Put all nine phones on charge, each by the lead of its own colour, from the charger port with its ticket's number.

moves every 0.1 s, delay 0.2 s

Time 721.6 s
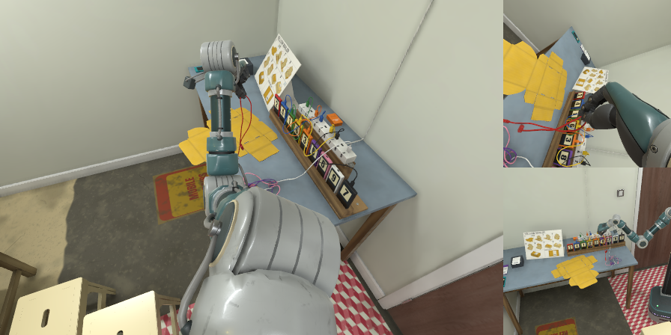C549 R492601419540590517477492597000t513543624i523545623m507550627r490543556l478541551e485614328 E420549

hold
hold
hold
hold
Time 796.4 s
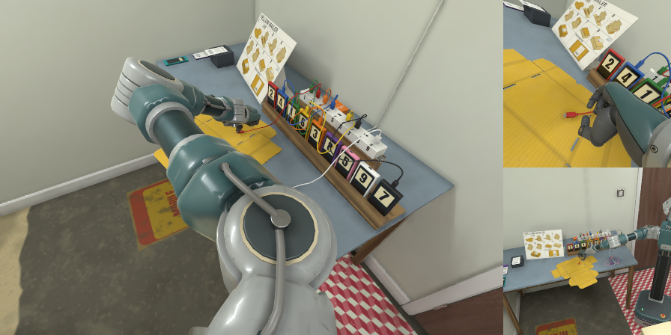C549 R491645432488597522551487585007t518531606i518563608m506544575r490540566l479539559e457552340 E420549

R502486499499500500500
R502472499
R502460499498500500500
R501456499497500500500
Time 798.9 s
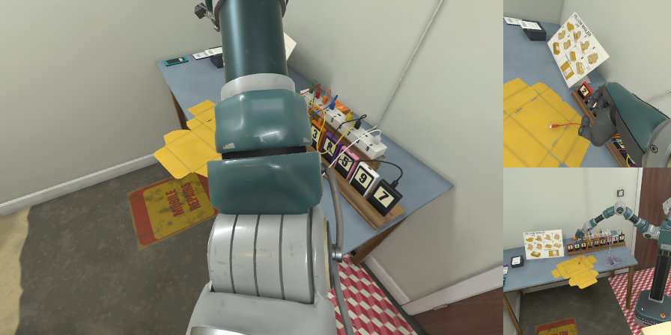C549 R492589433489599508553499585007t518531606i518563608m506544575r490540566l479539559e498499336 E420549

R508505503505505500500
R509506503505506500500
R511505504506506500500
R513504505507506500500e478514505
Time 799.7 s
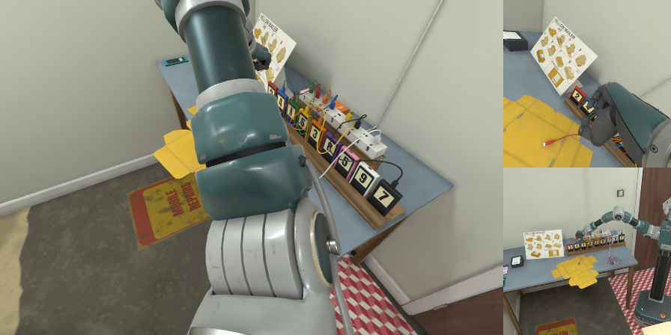C549 R500593438491596525565487575007t518531606i518563608m506544575r490540566l479539559e481506337 E420549

R517497507512505500500
R516494507513505500500
R515492508514504501500
R515490508514502501500
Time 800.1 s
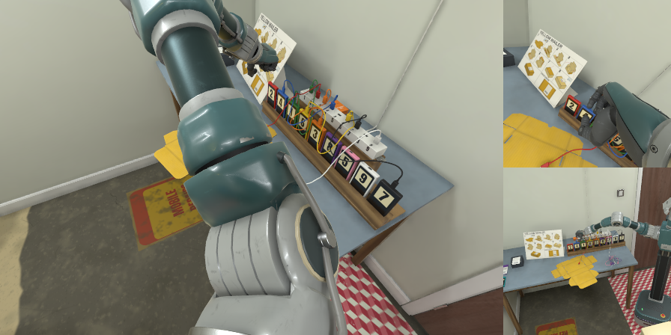C549 R507593443493591541571475566007t518531606i518563608m506544575r490540566l479539559e469515337 E420549

R513487508515501501500
R510484508516500501500e478541502
R506483507515498501500e480545502
R503482506515496501500e484545501
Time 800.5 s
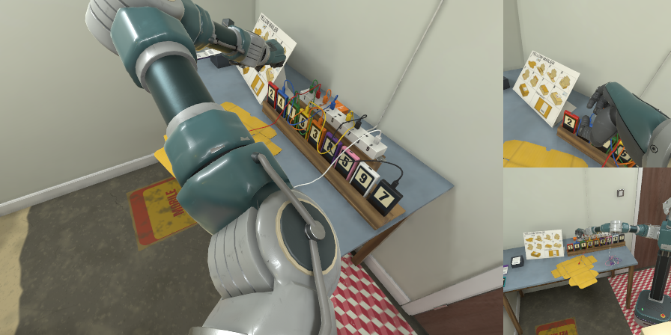C549 R512588447493580559574464557007t518531606i518563608m506544575r490540566l479539559e460529338 E420549

R499481505514494501500e487546500
R494480504513492501500e490549500
R490481502512490501500e494550500
R487486501510488499500e499552499
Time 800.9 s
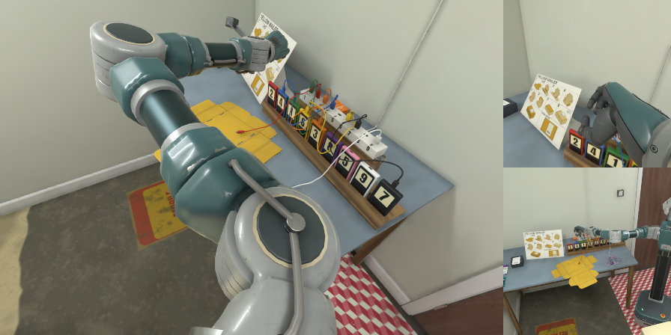C549 R513581451489568572571455554007t518531606i518563608m506544575r490540566l479539559e454542337 E420549

R485491500507487497500e505550501
R485495499504486495500e509548500
R484501498501485494500e514547501
R484506497499485492500e519547501
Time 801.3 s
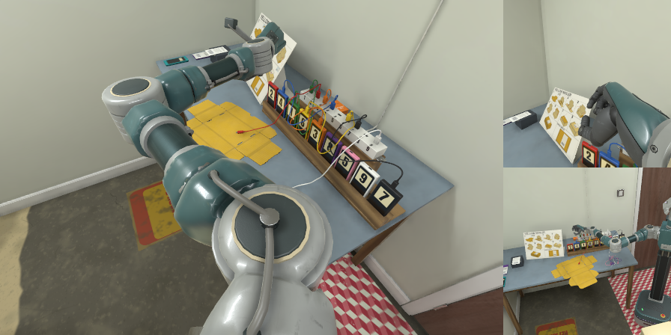C549 R506575452476558578560446559007t518531606i518563608m506544575r490540566l479539559e453567336 E420549

R485513498497484491500e523543502
R486520498494484489500e527538503
R487527499491484489500e530534503
R487533498489485490500e531531503
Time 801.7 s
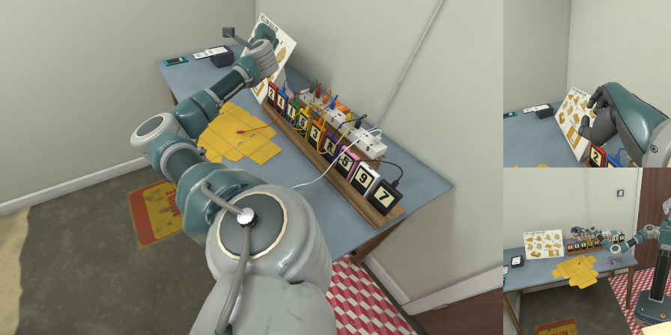C549 R500577451467562571541442570007t518531606i518563608m506544575r490540566l479539559e459581336 E420549

R490536496488487492500e531527503
R493537494487489492500e530523502
R497539492485491493500e530520501
R500540490484493494500e530518501
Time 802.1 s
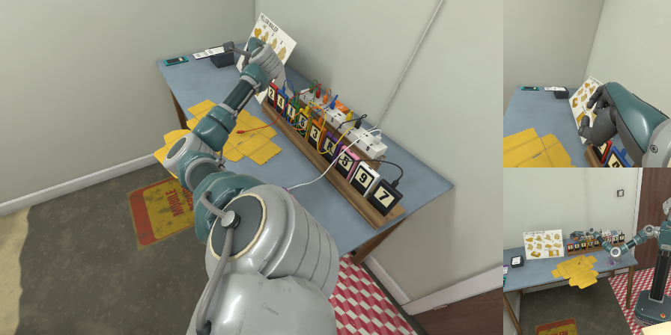C549 R494593450464578551515451586007t518531606i518563608m506544575r490540566l479539559e473597336 E420549

R504540489484496495500e528516500
R506539488485498495500e526514499
R509537488485499496500e524511499
R510534488486500496500e523509500
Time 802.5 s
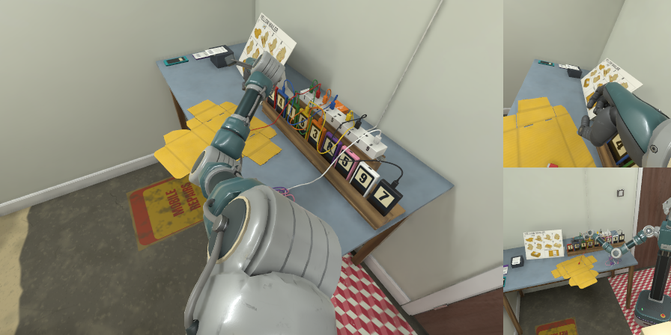C549 R494611445468590529503470595007t518531606i518563608m506544575r490540566l479539559e484604336 E420549

R512529488488501496500e521507500
R512525488489502496500e518506499
R511521489491502496500e516504500
R509517491492502497500e513503500
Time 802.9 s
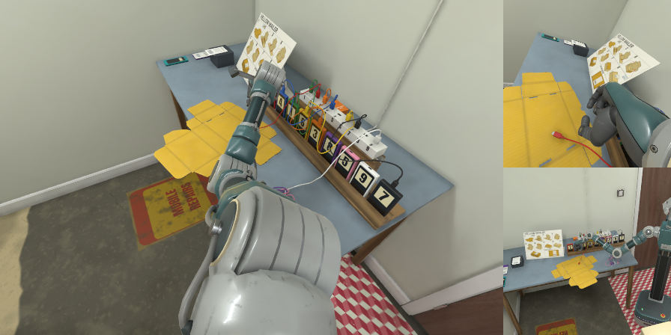C549 R498625440474596512502489599007t518531606i518563608m506544575r490540566l479539559e492608335 E420549

R508513493494502498500e511501501
R507509494496501498500e508500501
R505504496e506499502
R502501497499500499500
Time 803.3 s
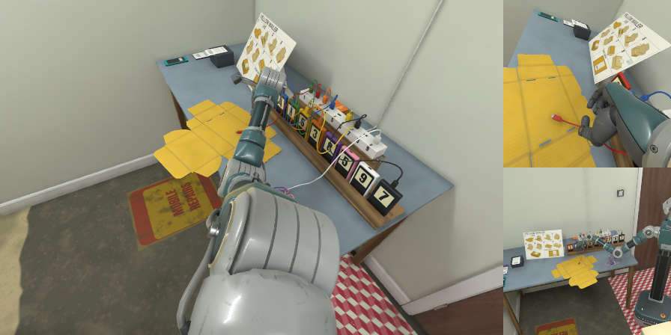C549 R502632437478598502505499600007t518531606i518563608m506544575r490540566l479539559e496610334 E420549

hold
R500499499
hold
hold
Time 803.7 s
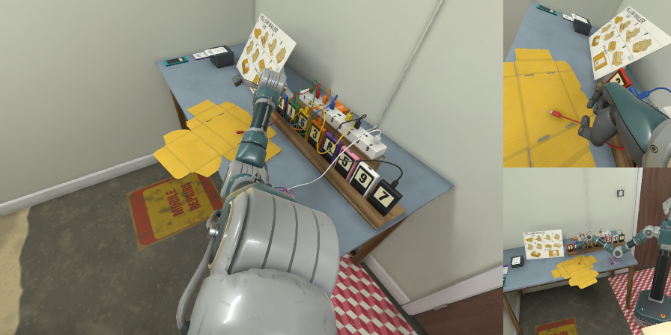C549 R503633436480598501505500600007t518531606i518563608m506544575r490540566l479539559e496610334 E420549

R504506499
R508516499
R507526499
R502530499
R496529499
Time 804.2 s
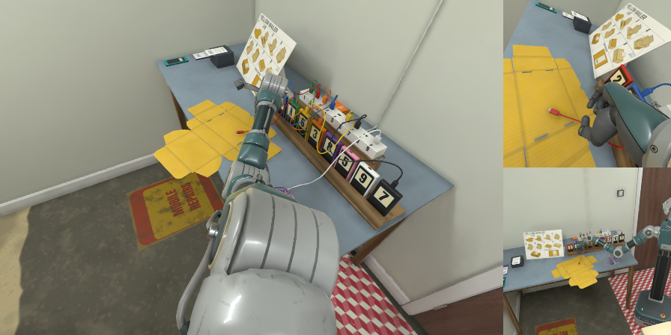C549 R505639437480598501505500600007t518531606i518563608m506544575r490540566l479539559e498611334 E420549

R494524499
R495515499
hold
hold
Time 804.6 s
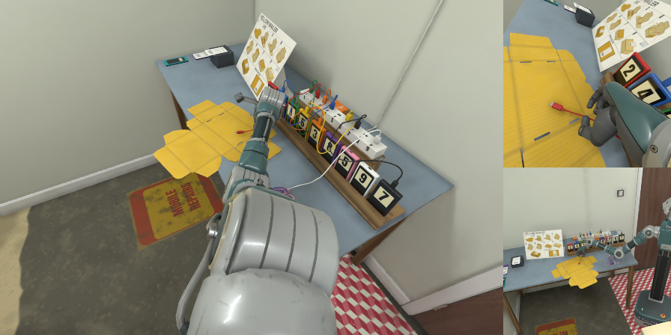C549 R503649437480598500505501600007t518531606i518563608m506544575r490540566l479539559e498613332 E420549

R500499498
hold
R493503500501499500500
R485507502501498500500
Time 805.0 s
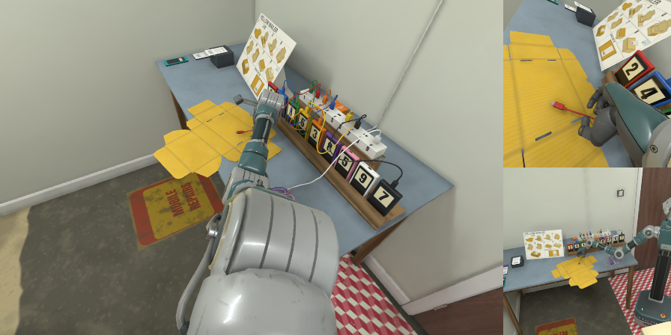C549 R503650437480598501505500600007t518531606i518563608m506544575r490540566l479539559e498614331 E420549

R479514501500497500500
R478518501500496500500
R484518500
R493516500
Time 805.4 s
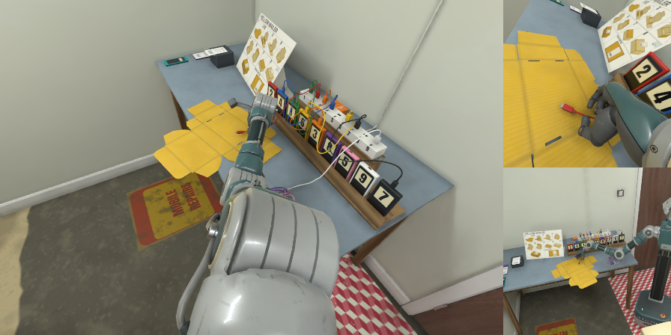C549 R495655438480598500501500600007t518531606i518563608m506544575r490540566l479539559e496614331 E420549

R499510499
R500504499
hold
hold
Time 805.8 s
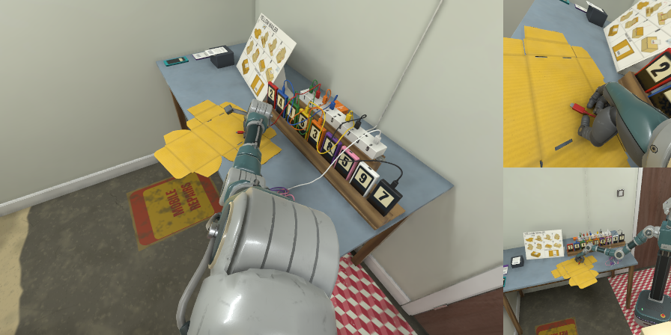C549 R493659438480598500500500600007t518531606i518563607m506544575r490540566l479539559e496614332 E420549

Rt499500501i500499501
Rt499504501i500496501
Ri500495500
Rt500504500i501495500
Ri501495500
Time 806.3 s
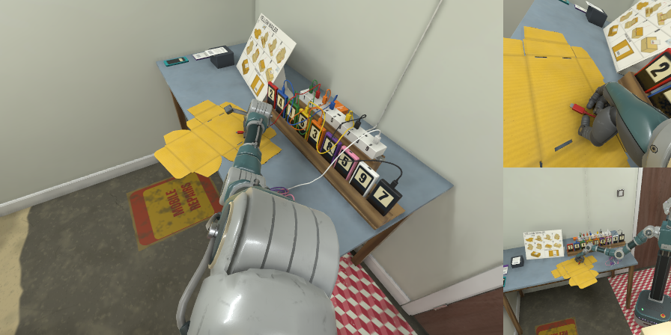C549 R493659439480598501500499600003t518533606i518560608m506544574r490540566l479539559e496613332 E420549

Rt500502500i501495500
Rt500502500i500495500
Rt500502500i500495500
Rt500500501i500498500
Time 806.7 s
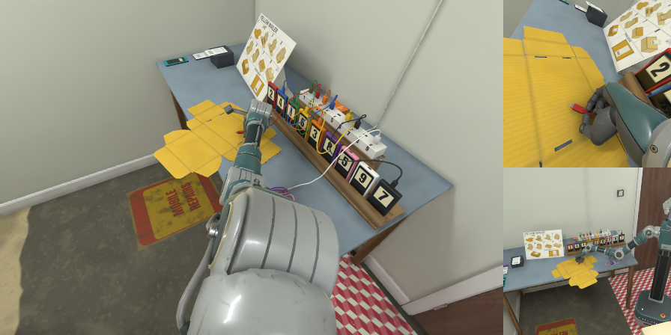C549 R493659439480598501500499600000t518536606i519554608m506544574r490540566l479539559e496613332 E420549

Rt500502499i500497499m500500499r500500499
Rt500505498i501494497m500500497r500500497l500501498
Rt501508496i502492495l501500497
R500502497t501508496m500500497r500500497l501500497
Ri501493496m500500497r500500497l501500498
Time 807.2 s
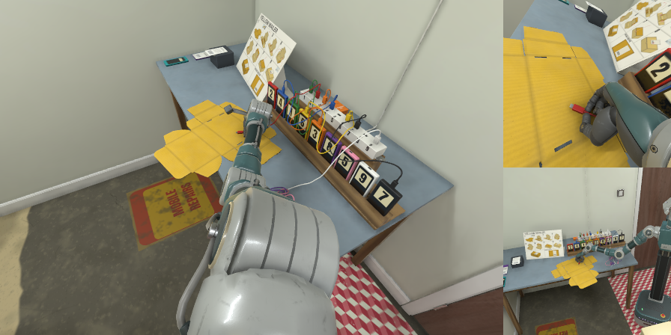C549 R493659439480598501500499600000t518537606i519552607m506544572r490540564l479539558e496613332 E420549

Rm500500497r500500497l500500498
Rm500500497r500500497l500500498
hold
Rm500500497r500501497l500501498
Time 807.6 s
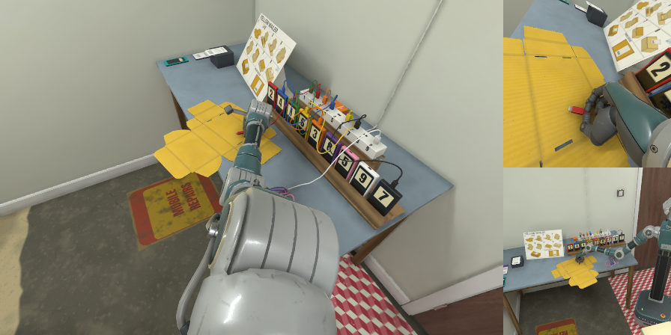C549 R493660438480598501500499600000t518537605i520552607m506544569r490540561l479539555e496613331 E420549

R501493498
R501481498m500500497l500501498
R500466499500500499500t500506498i500494497m500500497r499501498
R500456498t500503499i499496498m500501498l500501499
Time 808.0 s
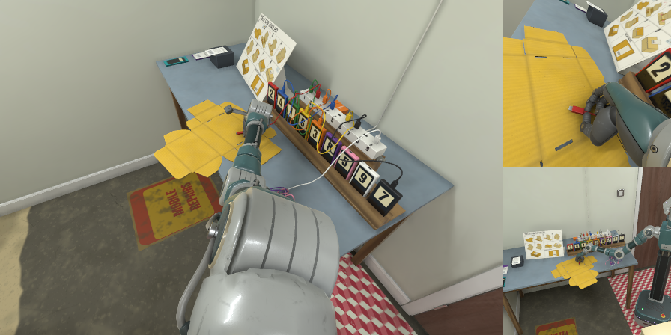C549 R493659438480598500500500600000t518537605i520552607m506544566r491541558l479540553e496613331 E420549

R500447498500500498500r499502499
R500442499500500498500i501496498m500501501
R500439499500499498500t501505498e496481516
R500439499500499498500i501495497
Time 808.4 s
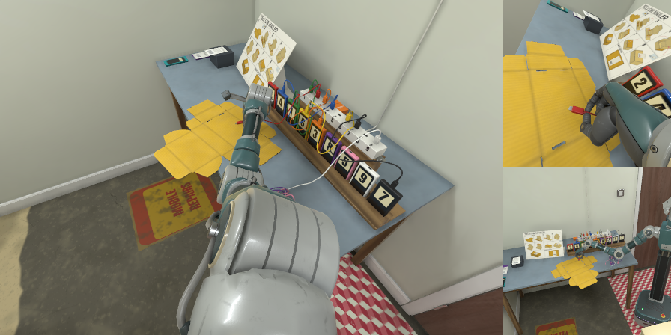C549 R493639438482598500500500600000t517537606i519552608m506545563r490542556l478541551e494610334 E420549

R500441499499500498500t501504499i501496498m500500499
R500445499499500498500m500500499
R501451499500500498500
R501457499m500500501r500500501
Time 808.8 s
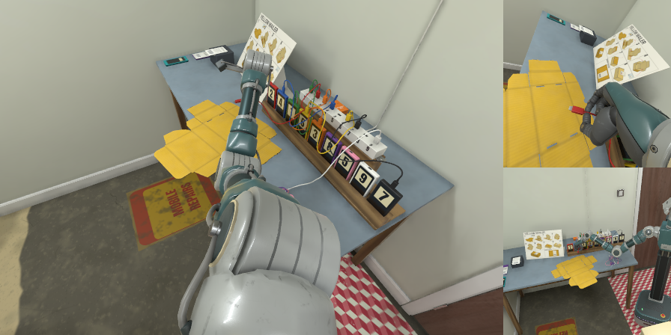C549 R493618438485599500500500600000t517537606i519552608m507545564r490543556l478541551e492604339 E420549

R500464499500500499500l500500501
R500471499
R501482498
R501492498
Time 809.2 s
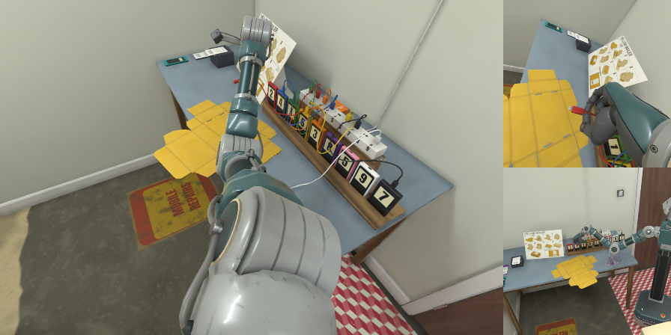C549 R493598438488599500500500600000t517537606i520552608m506545564r490543557l478541552e493594345 E420549

hold
hold
hold
B495501500
B485502500
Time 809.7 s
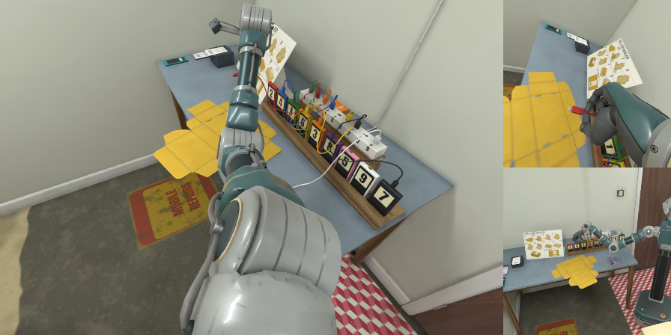C549 R493595438487599500500500600000t517537606i520552608m506545564r490543557l478541552e494593346 E420549

B471505500
R504498498500500500500 B458507500
B447509500
B442509500
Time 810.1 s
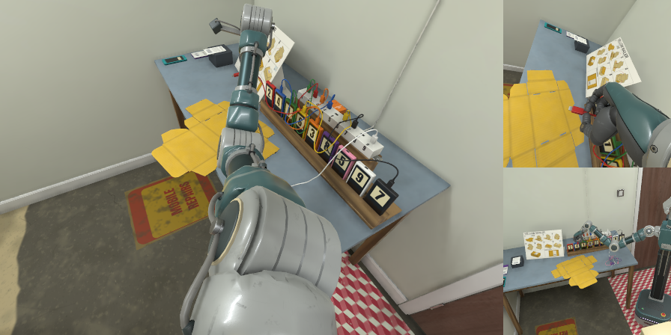C549 R494595438488599500500500600000t517537606i520552608m506545564r490543557l478541552e498593344 E420549

B440509500
R499500499 B443509500
B449508501
B459506501
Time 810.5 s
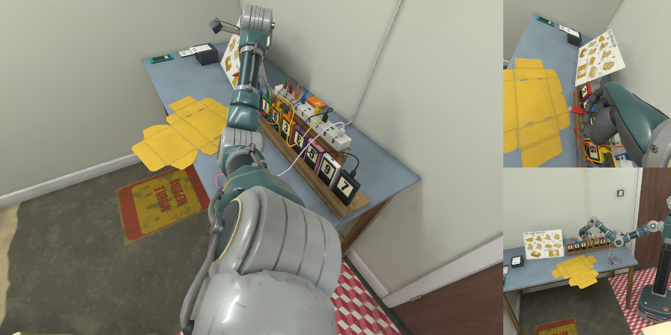C549 R493595438488599500500500600000t517537606i520552608m506545564r490543557l478541552e496593345 E420549

B470504500
B484503500
B494500502
B497495507
